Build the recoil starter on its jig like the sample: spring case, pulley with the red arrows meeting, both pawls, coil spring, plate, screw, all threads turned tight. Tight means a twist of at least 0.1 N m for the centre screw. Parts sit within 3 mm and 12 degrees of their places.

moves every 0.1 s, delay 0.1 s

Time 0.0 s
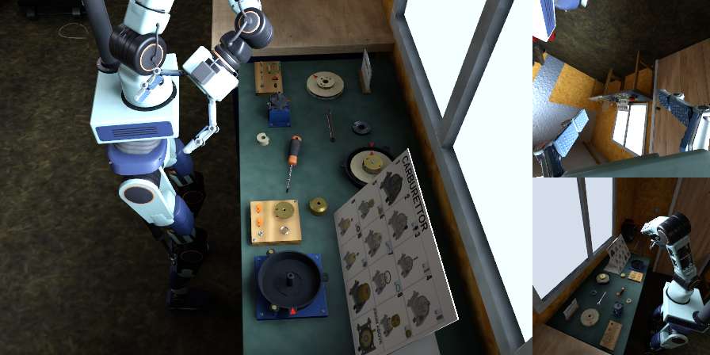C551 R439689435429553454569539439138e454623542

hold
R501500500
R505502499499500499500
R512506497497499497500
R521510495496498495500e503501498
R529515494494498493500e504500495
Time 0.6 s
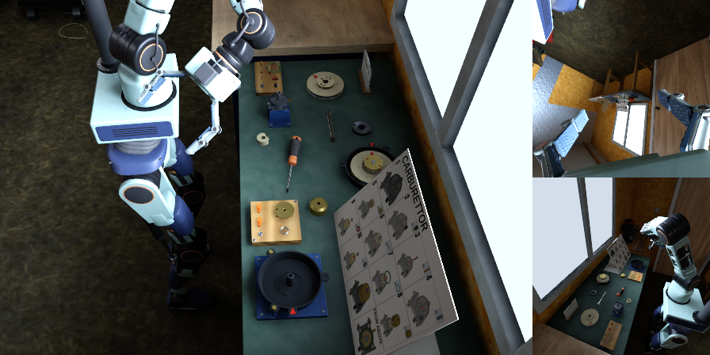C551 R443691434431553452570535438138e455624541

R536520494493497490500e505500494
R545524495493497487500e507501495
R553529498493497485500e508502494
R559535502494497482500e508502492
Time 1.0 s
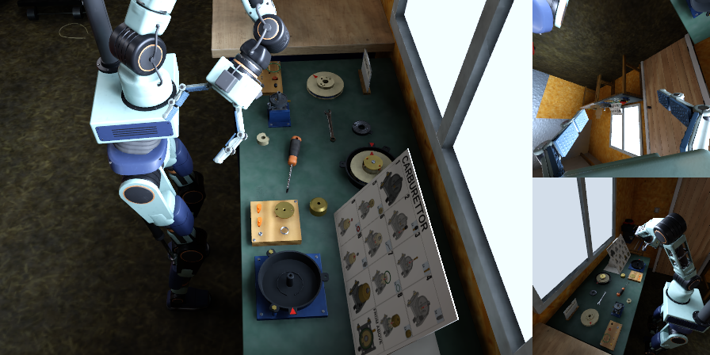C551 R460700432441558444576517438138e459625539

R564539508495498479500e507502492
R569542516497499476500e507501491
R573545523499500474500e507501490
R575546532502501473500e507500489
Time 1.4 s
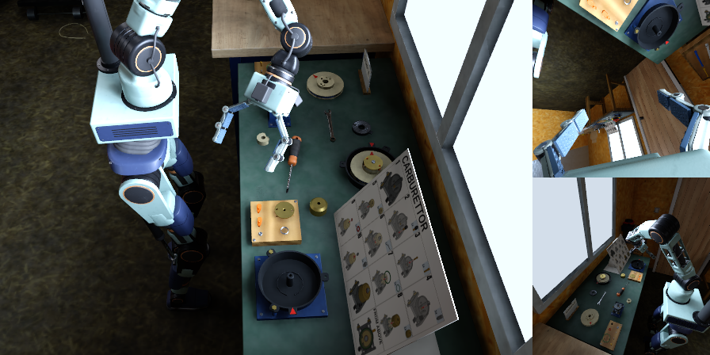C551 R492720438465570438578485439138e464627535

R576547542505503471500e506500488
R575544551508505470500e505500487
R573541560511507470500e505500486
R569535567515509472500e505499486
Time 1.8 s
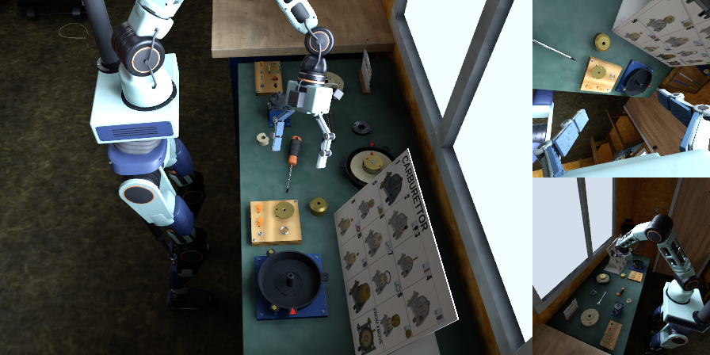C551 R520738455490583445564463432138e468628531

R565529572517510473500e504499486
R559521574519511475500e503499486
R553514575520512477500e502499487
R547506571521512480500e502498487
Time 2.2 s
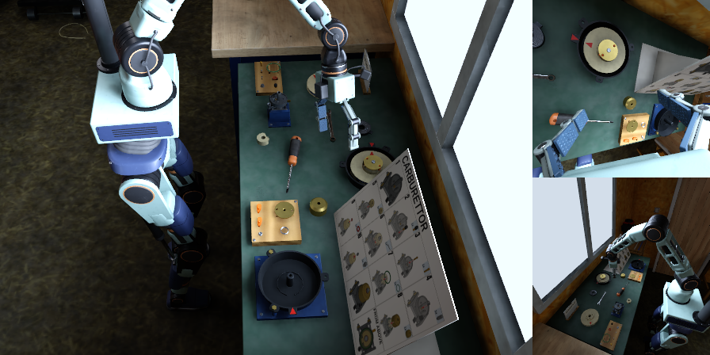C551 R550751490518593469532464412138e470629527

R541500568521511483500e502498488
R534495561519511485500e501498488
R527493554518510488500e501499489
R522491545516508491500e501499491
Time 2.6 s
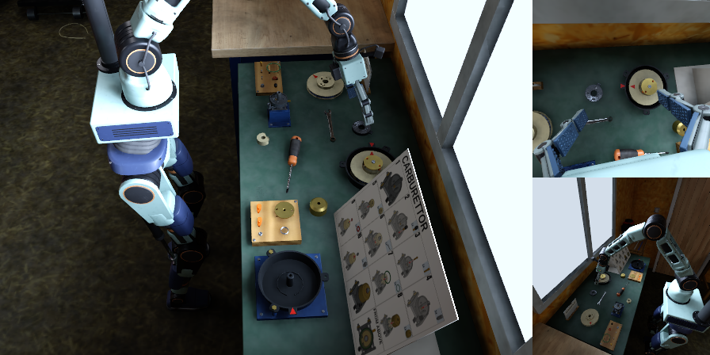C551 R565750517535593490510486402138e472629523

R517491535513506493500e501499492
R512493525509504495500e500499494
R507495515506502497500e500499495
Re500499497
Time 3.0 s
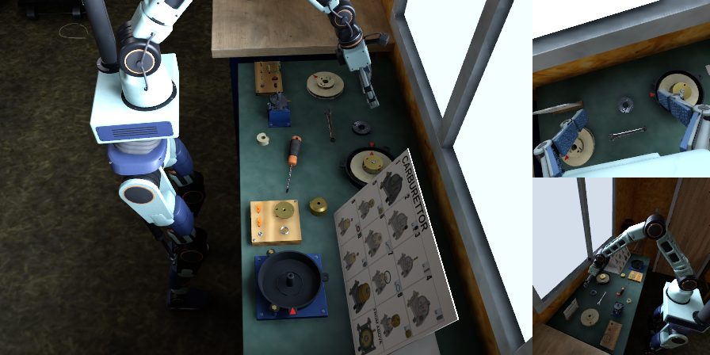C551 R570747528541591500503499400138e472629521

hold
R500500500500500500500
hold
R500501500500500500485
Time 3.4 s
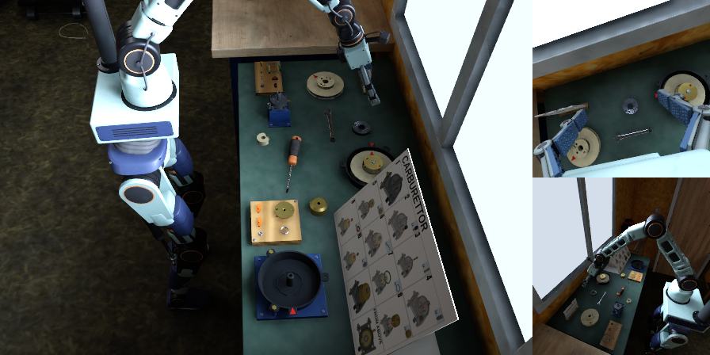C551 R571747529542591501502500400138e472629521

R498512498
R496526497500501500464
R496539496
R495545495500501500464
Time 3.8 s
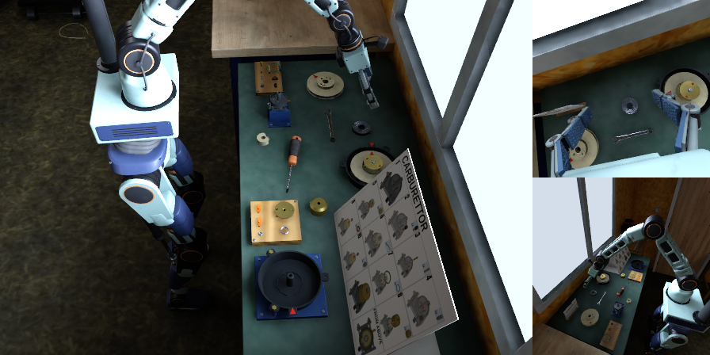C551 R569757528542591501502500400102e476633522

R495547494
R495546495500501499488
R495540496
R497529498
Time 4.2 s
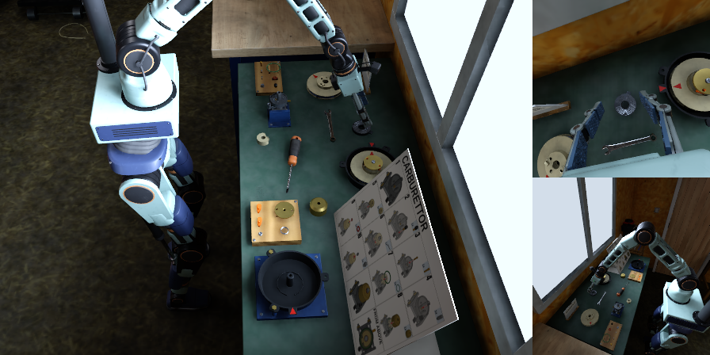C551 R567776526542591500500500400076e484642523

R499516499
hold
hold
hold
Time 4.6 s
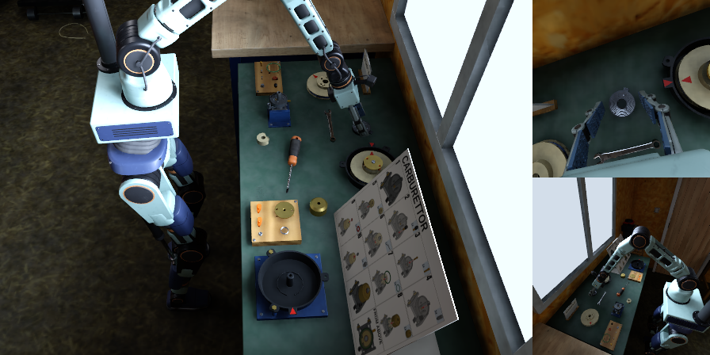C551 R567780526543590500500500400076e486645523

R500500500500500501472
hold
R500500500500500500500
hold
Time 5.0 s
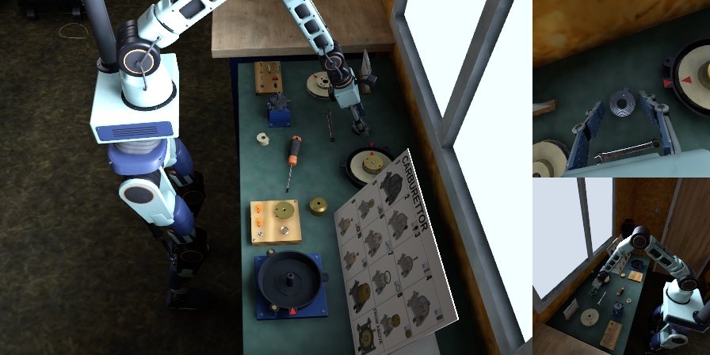C551 R567780526542591500500500400065e486645523

hold
hold
hold
R500489500
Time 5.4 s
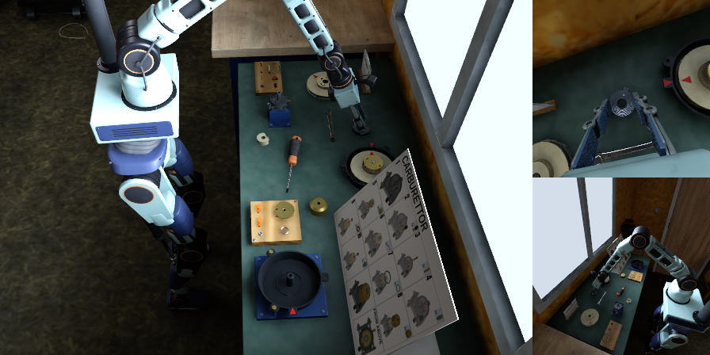C551 R567780526542591500500500400048e486645523

R499474499
R497461494500501500500
R494455486500503500500
R489461474500506500500
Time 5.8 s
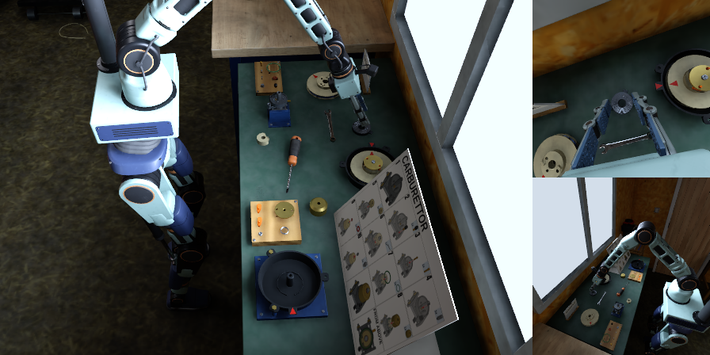C551 R566765523542591499498500400048e479635521

R484471463500508500500
R480485454500510501500
R479495451500511501500
R479499451500511500500
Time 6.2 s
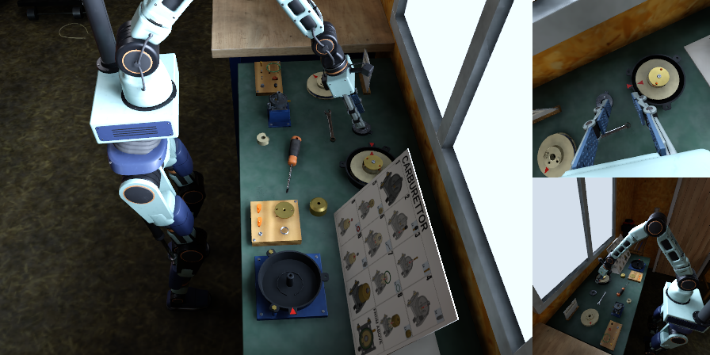C551 R557757502542591493482500402048e471627514

R479500450500511500500
R478500450499511500500
R479500450499511501500
R479500451500511501500
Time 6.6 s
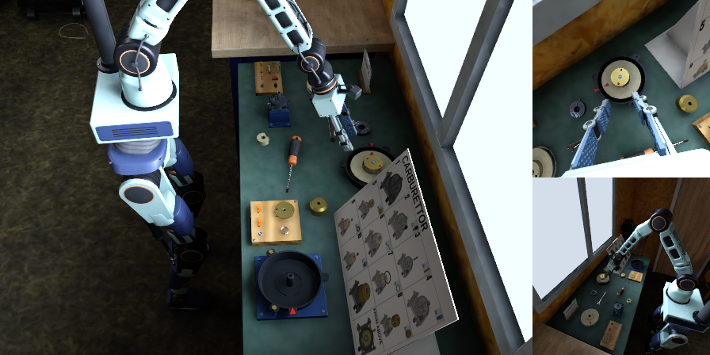C551 R549757483540591487468500405048e468624506

R478501451500511500500
R478501451500511500500
R479500451499511500500
R478500450499511500500
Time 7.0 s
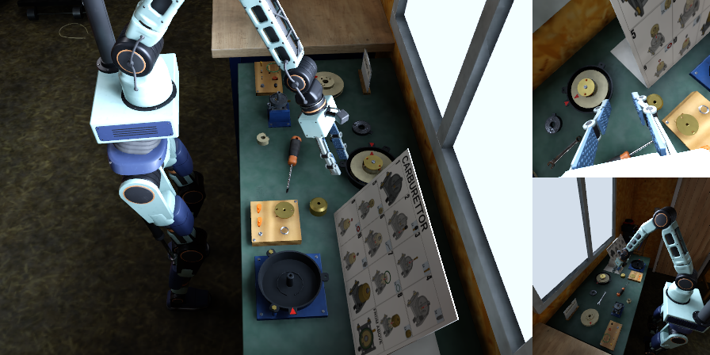C551 R539757462538591480453500412048e465623497

R478500450500511500500
R478500450500511500500
R479500451500511501500
R479500451499511501500
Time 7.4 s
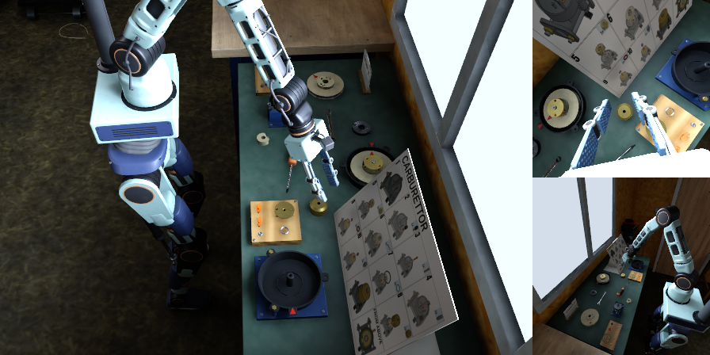C551 R530757440534591475439500420048e462624488

R478500450499511500500
R478500450500511500500
R478500452500510500500
R479500451499510500500
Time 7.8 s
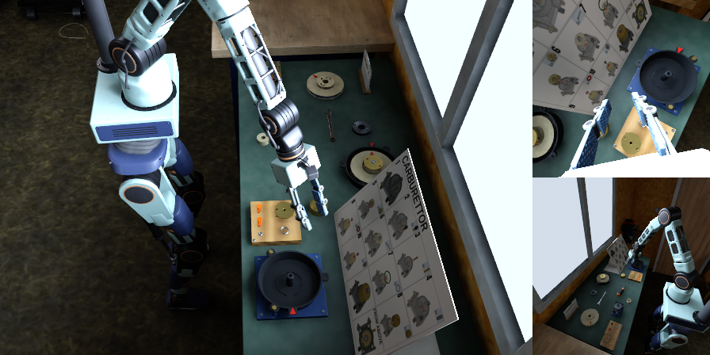C551 R519757416529591469426500432048e460625478

R478500450499511500500
R478501450500511500500
R479502452500511500500
R482507461499509500500
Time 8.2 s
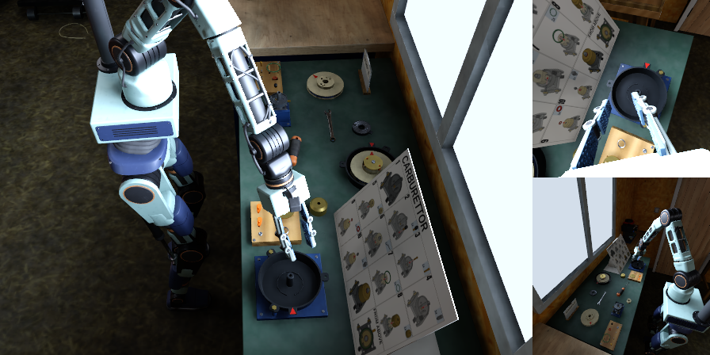C551 R511758397524591466417500444048e458629469

R488512473499506500500
R494510487
R498503495
R500500500
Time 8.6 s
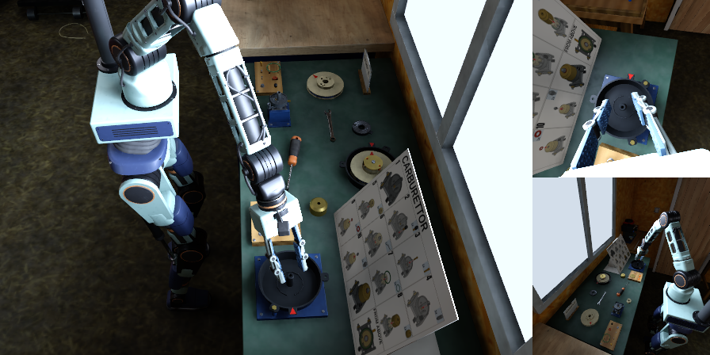C551 R508761389522591464415500448048e459633464

hold
R501500501
R506500513500498500500
R512500528500495500504
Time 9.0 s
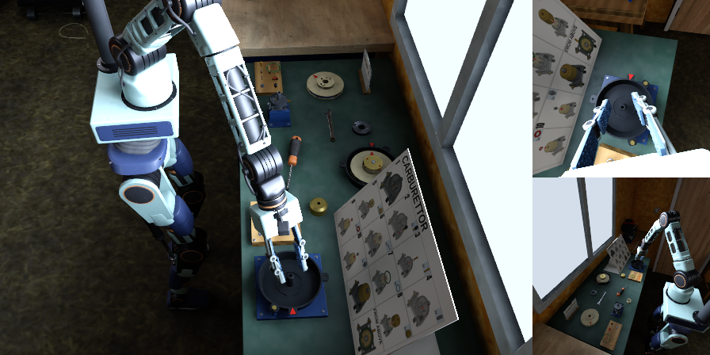C551 R508761391522591464415500447048e459632465

R518500540500493500500
R520500546500492500506
R522500548500492500500
R521500548500492500500
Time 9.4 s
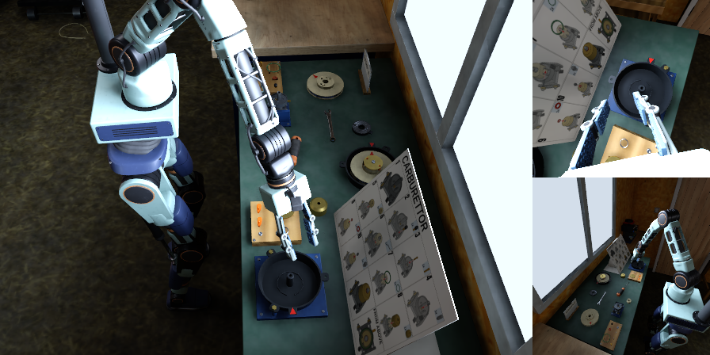C551 R518761413527590467423500437054e462629475

R522500548501491500500
R521500548501491500504
R521500548500492500500
R522500548500492500500
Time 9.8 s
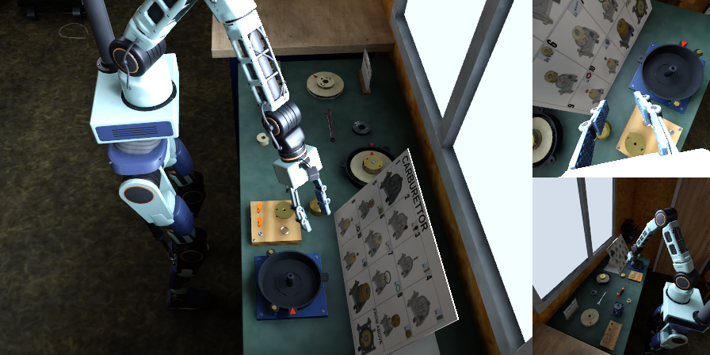C551 R526761431531590470430500428058e465626486

R522501548501491501500
R522500548501491500505
R521500548500492500500
R521500548500492500500
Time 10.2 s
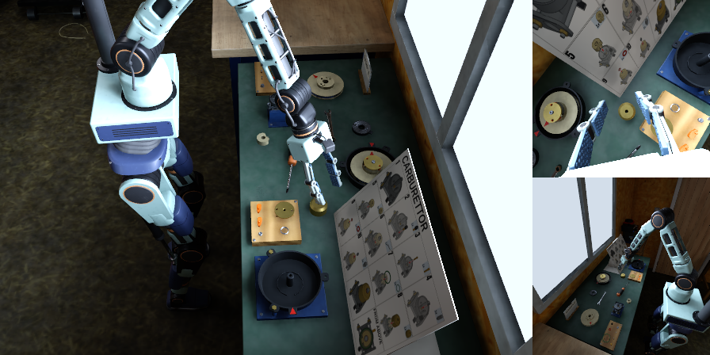C551 R535761452534591474440500420063e469626498

R521501548500491500500
R522501548501491500504
R522500548501492500500
R521500548500492500500
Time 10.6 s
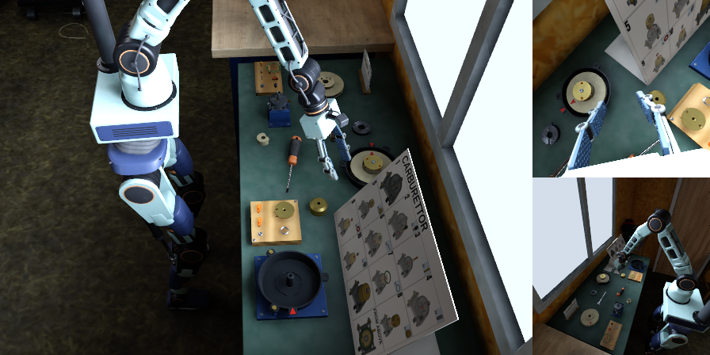C551 R545761473536591479450500413067e471627509

R521500548500491500500
R521500548500491500504
R521500547500492500500
R522500548500491500500
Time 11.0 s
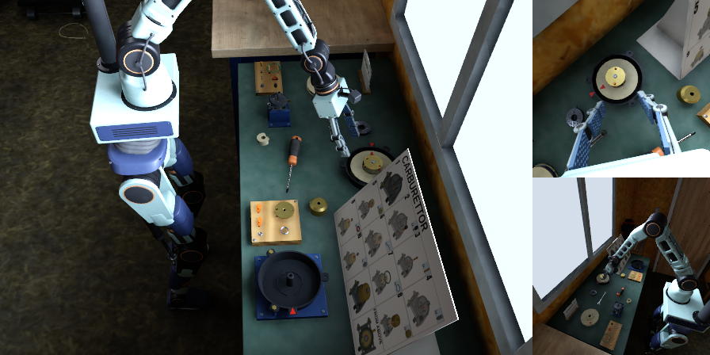C551 R555761496539591484463499407071e473630520

R522500548501491500500
R521500548501492500505
R521502548500492499500
R521506547500492499500
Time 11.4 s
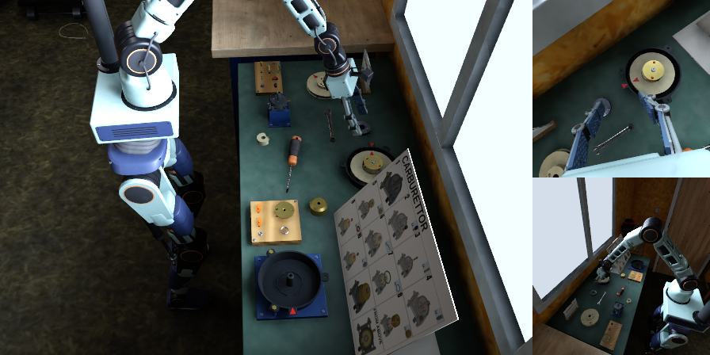C551 R563761515540591488473499404076e475634529

R517512536501494500500
R510517523501496500500
R504514510
hold
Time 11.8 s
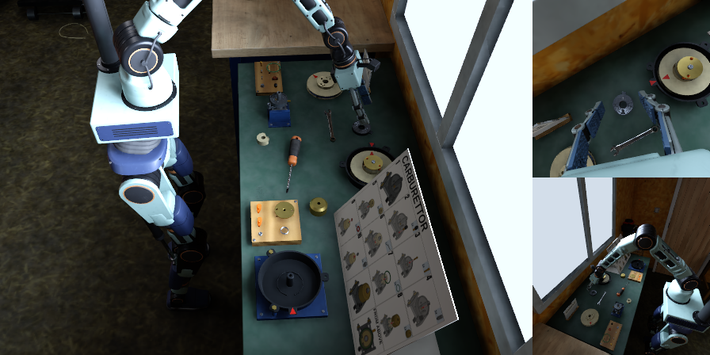C551 R568768526541591491480500402076e479640534

R500500500
hold
hold
R500508499
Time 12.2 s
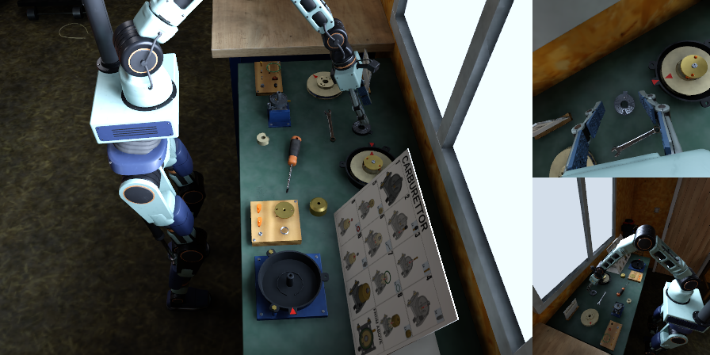C551 R568767526541591492480500402076e479640534

R500518499
R500526500
R500527500
R499524500
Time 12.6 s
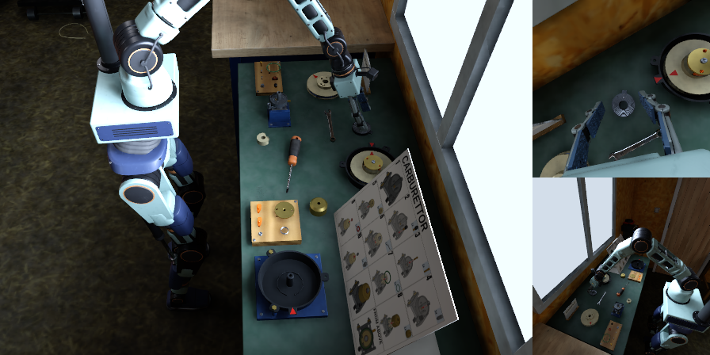C551 R568777526541591492480500402076e483645534

R499519500
R500510500
R500503500
R500500500
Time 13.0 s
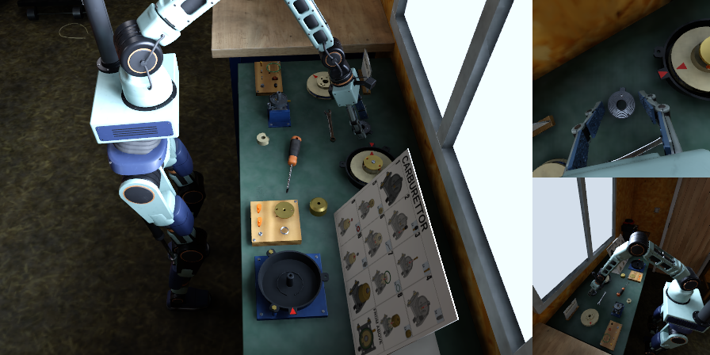C551 R568782526541591492480500402076e486649535

hold
R500500500500500500472
hold
hold
hold
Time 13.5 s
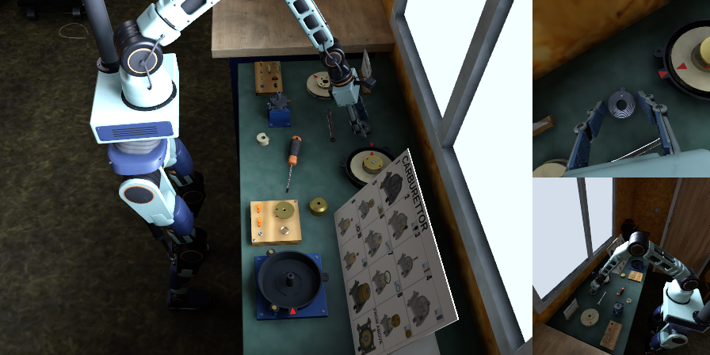C551 R568782526541591492480500402057e486649535

hold
hold
R500499500
R500489500
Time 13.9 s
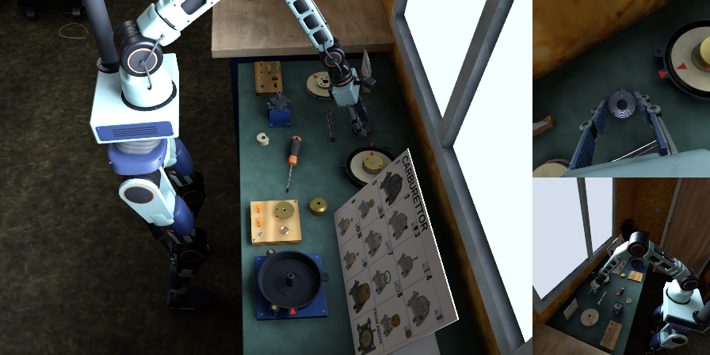C551 R568782526541591492480500402057e486649535

R500474499
R497461494500502500500
R493456486500503500500
R489461475500506500500
